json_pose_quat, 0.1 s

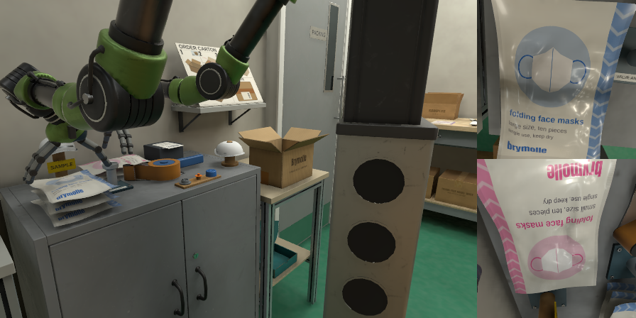R 724 -209 208, 3 17 -98, -95 31 2, 126, tips 0 -88 137, 12 88 137, -12 88 137. L 598 56 211, 9 -2 -100, -32 -95 -1, 126, tips 0 95 132, 12 -94 134, -12 -95 134. Base. Camera -95 540 436, 39 -88 -25, -91 -41 -1
{"right": {"position": [0.724, -0.209, 0.208], "rotation": [0.064, -0.585, 0.806, 0.062], "gripper": 0.126, "thumb": [0.000, -0.088, 0.137], "index": [0.012, 0.088, 0.137], "middle": [-0.012, 0.088, 0.137]}, "left": {"position": [0.598, 0.056, 0.211], "rotation": [0.003, 0.986, -0.163, 0.045], "gripper": 0.126, "thumb": [0.000, 0.095, 0.132], "index": [0.012, -0.094, 0.134], "middle": [-0.012, -0.095, 0.134]}, "base": [0.000, 0.000, 0.000]}

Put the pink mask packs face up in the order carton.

{"right": {"position": [0.730, -0.211, 0.157], "rotation": [0.065, -0.582, 0.809, 0.061], "thumb": [0.000, -0.089, 0.136], "index": [0.012, 0.088, 0.138], "middle": [-0.012, 0.088, 0.138]}, "left": {"position": [0.598, 0.056, 0.154], "rotation": [0.002, 0.986, -0.159, 0.044], "index": [0.012, -0.094, 0.133]}}
